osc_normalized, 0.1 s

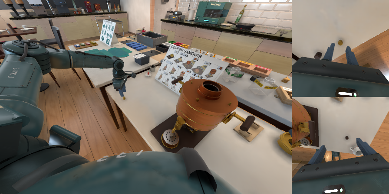R 330 -320 282, 0 1 -100, -13 -99 -1, 98. L 504 356 62, 0 0 -100, -98 -20 0, 36. Base. Head 22 45. Camera 105 30 506, 66 26 -70, 37 -93 0

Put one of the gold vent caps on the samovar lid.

[0.000, 0.000, 0.000, 0.000, 0.000, 0.000, -0.78, 0.002, 0.000, -0.034, 0.000, 0.000, 0.000, 0.34, 0.000, 0.000, 0.000, 0.000, 0.000]
